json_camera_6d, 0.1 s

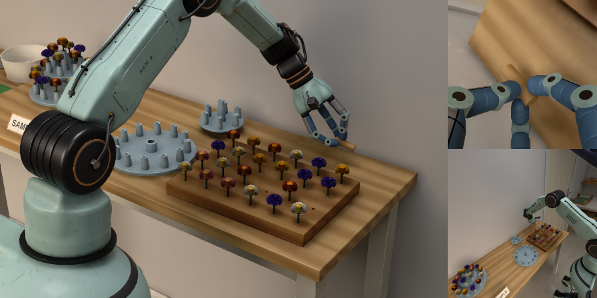R 258 -26 1685, 55 81 17, -68 32 66, 10, tips 0 -10 144, 14 5 146, -13 5 145. Base. Camera 1713, -1 -88 -48
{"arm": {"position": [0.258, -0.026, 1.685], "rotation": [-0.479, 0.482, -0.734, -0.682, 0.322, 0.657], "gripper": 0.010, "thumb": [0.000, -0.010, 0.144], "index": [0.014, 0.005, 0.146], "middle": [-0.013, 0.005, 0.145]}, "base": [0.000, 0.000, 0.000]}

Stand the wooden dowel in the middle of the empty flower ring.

{"arm": {"position": [0.262, -0.026, 1.678], "rotation": [-0.565, 0.468, -0.680, -0.686, 0.191, 0.702], "gripper": 0.000, "thumb": [0.000, -0.010, 0.143], "index": [0.007, 0.004, 0.143], "middle": [-0.005, 0.004, 0.142]}, "base": [0.000, 0.000, 0.000]}
